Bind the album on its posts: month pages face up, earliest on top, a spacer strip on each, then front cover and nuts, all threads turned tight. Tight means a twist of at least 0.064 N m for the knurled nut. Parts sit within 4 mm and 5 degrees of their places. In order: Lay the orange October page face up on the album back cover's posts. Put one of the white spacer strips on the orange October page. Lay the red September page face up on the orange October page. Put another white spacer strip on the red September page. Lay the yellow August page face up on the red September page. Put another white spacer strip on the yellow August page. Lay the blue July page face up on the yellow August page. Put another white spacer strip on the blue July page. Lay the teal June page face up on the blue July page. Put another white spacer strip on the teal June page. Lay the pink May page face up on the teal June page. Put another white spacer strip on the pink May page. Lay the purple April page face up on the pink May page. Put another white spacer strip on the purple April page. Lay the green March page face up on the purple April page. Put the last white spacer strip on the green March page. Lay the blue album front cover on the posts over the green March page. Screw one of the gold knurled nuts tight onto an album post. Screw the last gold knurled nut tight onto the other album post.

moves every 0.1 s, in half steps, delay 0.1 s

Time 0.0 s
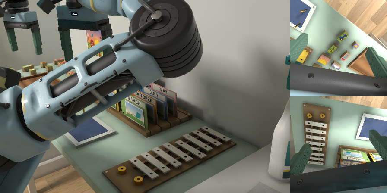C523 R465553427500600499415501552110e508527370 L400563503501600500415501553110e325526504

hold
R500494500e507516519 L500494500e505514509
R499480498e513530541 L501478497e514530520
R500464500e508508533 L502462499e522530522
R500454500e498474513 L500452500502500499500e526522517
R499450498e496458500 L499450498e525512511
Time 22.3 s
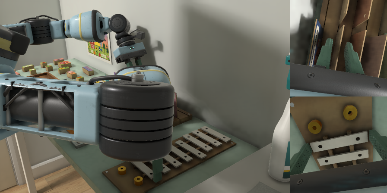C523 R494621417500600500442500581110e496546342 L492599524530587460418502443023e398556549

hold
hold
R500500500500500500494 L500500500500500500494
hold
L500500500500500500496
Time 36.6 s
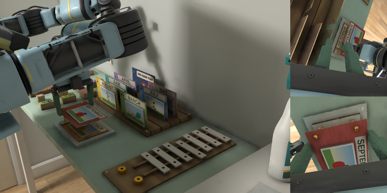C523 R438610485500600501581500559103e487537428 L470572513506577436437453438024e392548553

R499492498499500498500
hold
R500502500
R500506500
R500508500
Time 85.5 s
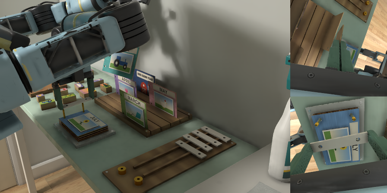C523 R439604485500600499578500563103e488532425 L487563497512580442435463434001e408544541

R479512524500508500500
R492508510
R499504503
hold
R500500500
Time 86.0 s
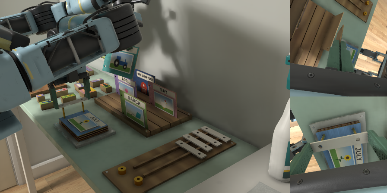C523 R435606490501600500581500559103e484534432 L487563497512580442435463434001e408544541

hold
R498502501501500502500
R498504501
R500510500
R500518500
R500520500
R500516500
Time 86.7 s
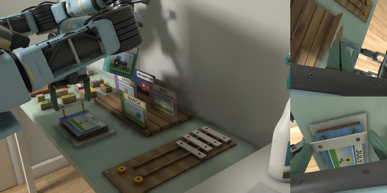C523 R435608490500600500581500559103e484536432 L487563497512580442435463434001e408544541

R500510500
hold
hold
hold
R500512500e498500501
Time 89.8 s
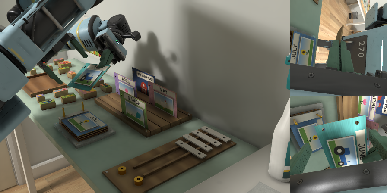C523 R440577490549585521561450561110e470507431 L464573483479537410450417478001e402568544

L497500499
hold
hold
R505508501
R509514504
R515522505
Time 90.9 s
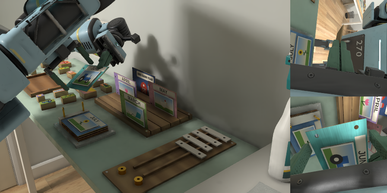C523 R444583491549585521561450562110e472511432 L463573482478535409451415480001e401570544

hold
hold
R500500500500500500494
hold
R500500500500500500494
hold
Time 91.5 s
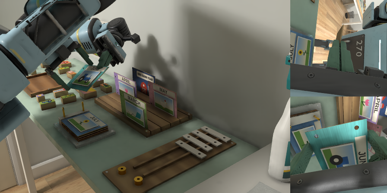C523 R444583491549585521560450562104e473511432 L463573482478535409451415480001e401570544

R500500500500500500494
hold
hold
hold
L500500500500500500523
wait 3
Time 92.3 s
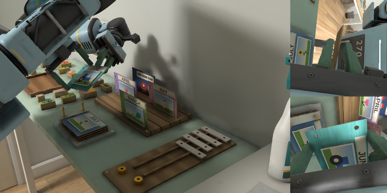C523 R444584491549585521560450562103e473511432 L463573482478535409451415480024e401570544

L502496508
L506490525
R500504500499502503500 L512486547503498498500
R498508497498502508500 L515486568512496493500
R494518494493504516500 L514492571522494487500
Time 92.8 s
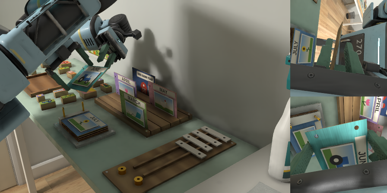C523 R444584491548586520562451562103e473511432 L465571490479537409450417477023e401568544

R489530490491504524500 L512500558528492485500
R488536488490506530500 L511506549532492483500
R487540487487506533500 L512508547533492480500
R485540486487506536500 L511506545531490481500
R486540485488508535500 L510506548532490483500
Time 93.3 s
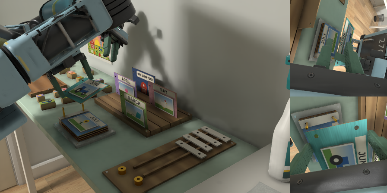C523 R441593488524597509574475562103e480520430 L469571505494562422440435453023e398558549

R487544487489508532500 L507506543527492484500
R488550488490506527500 L505504532521494488500e480478514
R491546493492504519500 L505502520514496492500
R496532498
R500516500499500503500
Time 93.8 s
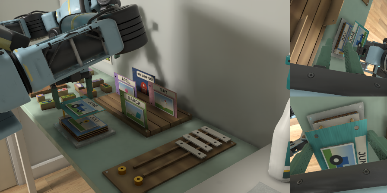C523 R438605485500600500581500559103e487534428 L470572514507577436437453438023e393553553

R500506500
L500500500
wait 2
R499502498
R501508497501498497500
R502514499
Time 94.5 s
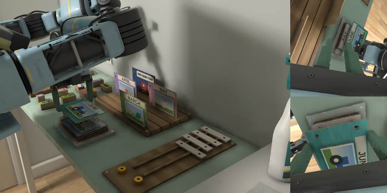C523 R438606485500600500581500559103e487536428 L470572514507576436437453438023e393553553

R500518500500500500500
R500516500
R500512500e498498504
Re497494502
hold
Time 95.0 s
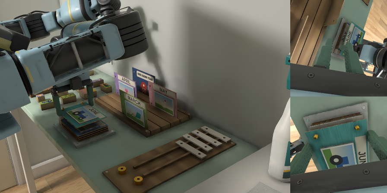C523 R438611485500600500581499559103e487537428 L471572514507576436437453438023e393553553

hold
R500510500
R500520500
R500526500
R500522500
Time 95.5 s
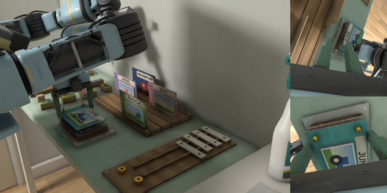C523 R438613485500600500581499559103e487538429 L470572514507576436437453438023e393553553

R500514500
hold
hold
hold
R500500500500500500510
hold
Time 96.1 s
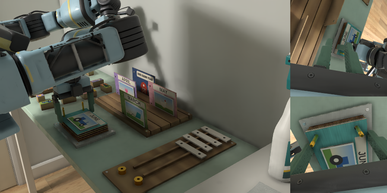C523 R438616485500600500581499559103e487540429 L470572514507576436437453438023e393553553

hold
hold
R500494500
R500482500
R509472492500494500500
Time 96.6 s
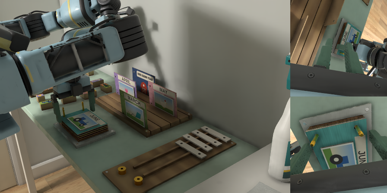C523 R438615485501600500581499559110e487540429 L470572514507576436437453438023e393553553

R522464475500486500500
R540468457500476500500
R554482442500468500500
R560494433500464500500 L505502497502500499500
R560496433500464500500 L515506491503502498500
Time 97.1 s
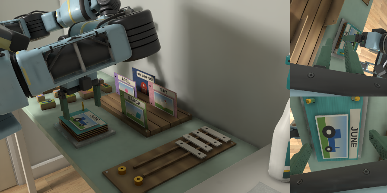C523 R448608475500600501567499574110e494536418 L471572514507576436437453438023e393553553

R563496434500462500500e530492414 L531512481508504493500
R563496434499462498500 L552520471511506487500
R560494433499464498500 L567526464513508483500
R562496432497462499500 L575528462515508482500
R563496434498462501500 L577528461516508481500
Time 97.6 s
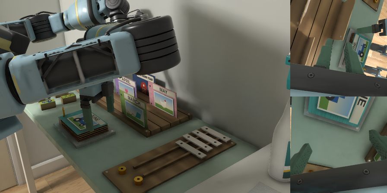C523 R465607456500600501536499593110e502535393 L483577506512581442430466438023e401553547

R563496434500462500500 L577526461516508481500
R564496436499462498500e498500410 L577526458516508481500
R565498442499464498500 L577528458516508481500e547494442
R569500452500464500500 L575526462516506481500e546490440
R574504460500462500500 L574522465516506481500e541490436
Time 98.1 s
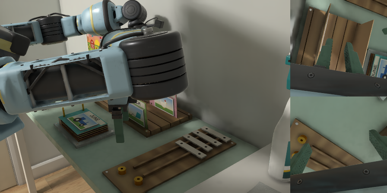C523 R483606439500600501502499600110e503537367 L505585495523586454421488440023e416552532

R576510468497462499500 L559522469514506485500
R582510477499462498500 L541512480510504489500
R583514487499462498500 L523508491503502493500
R590516498499462498500 L508502498501500497500
R593518507499462498500
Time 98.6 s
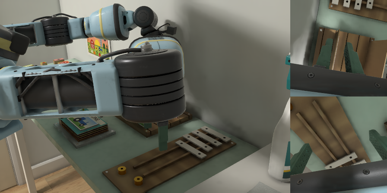C523 R505609433500600501466499594110e501540356 L516589489530587460418502443023e424551518

R594522513499462498500
R581520514500468500500 L500500500
R559514513500476500500
R533506508501486497500
R512502504
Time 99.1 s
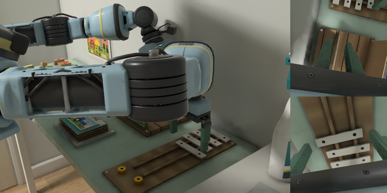C523 R526613436499600500441499581110e503544363 L516589489530587460418502442023e424551518

hold
hold
hold
R500508500 L501512502
R500518500 L503524501
R498528501498498501500 L503536501
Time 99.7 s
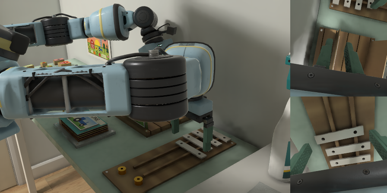C523 R526614436500600501440500580110e503544363 L516590489530587460418502442023e424551518

R498532501e501508506 L501542502
R500526500e501506506 L501536502
R500514500e500504500 L501522502
R500506500 L500508500
hold
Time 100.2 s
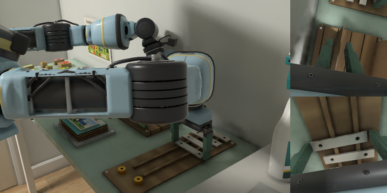C523 R526621436500600500439500580110e503547365 L517598490530587460418502442023e424556518

hold
hold
R500500500500500500494 L500500500500500500494
hold
R500500500500500500494 L500500500500500500494
hold
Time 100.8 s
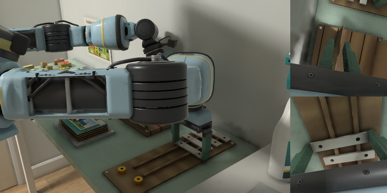C523 R526621436500600500439500580104e503547365 L517599489530587460418502442017e424556518

L500500500500500500496
R500500500500500500494
L500500500500500500497
hold
hold
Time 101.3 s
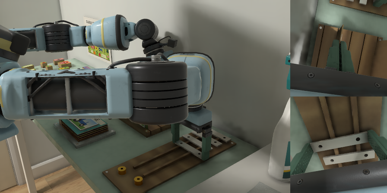C523 R526621436500600500439500580103e503547365 L517599489530587460418502442001e424556518

hold
L500500500500500500497
hold
R500494500
R500486500
R490470499500504500500 L500496500
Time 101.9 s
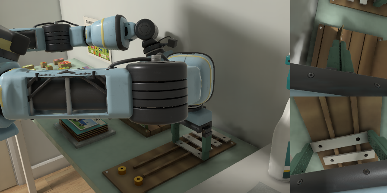C523 R526621436500600500439500580103e503547365 L517599489530587460418502442001e424556518

R471456494500510500500 L500488500
R446456488500520500500 L500470500
R420466483501530502500e491480466 L500448500
R405476485501536502500e493482469 L499428498
R402480489500538500500 L499416498
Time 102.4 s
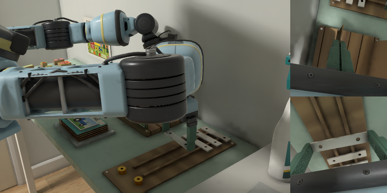C523 R515611434500600500452500588103e502542359 L517593490530587460418502442001e424553518

R405482497500538500500 L499412498
R413484510501538502500 L499408498
R418488523499536503500e506484534 L483422503496498505500
R423490535499538503500e509482550 L456442512489492513500
R429492545501538502500e508482560 L432464522484488519500
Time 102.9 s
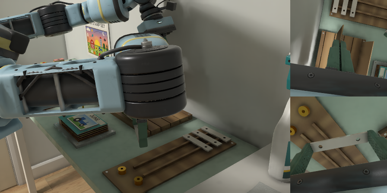C523 R490606435500600500486500599103e502539359 L515569489529587459419500442001e424540516

R430494554501538502500 L418480523478486522500e453508582
R433494559500538500500 L414494524476486526500
R436494564500538500500 L414494524477486528500
R439498565501538502500 L428498520481488523500
R440496567501538502500 L450498514486492515500
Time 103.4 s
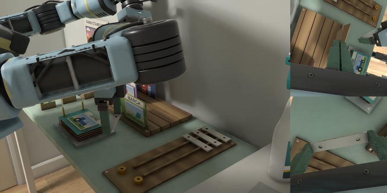C523 R471604449500600500522500598103e503534381 L494563496517583447429472435001e413543535

R438498568501538502500 L471498506492496510500
R438498568502538499500e477488591
R440496567502536499500e471484587
R439496565500536500500
R440496567501538502500
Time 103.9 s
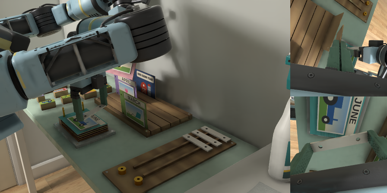C523 R454604468501600500554500584103e498532406 L487563497512580442435462434001e408545540

R440498567501538502500
R442502563501534502500
R445508561500528500500
R461512547502518499500
R477512528502508499500e479500527
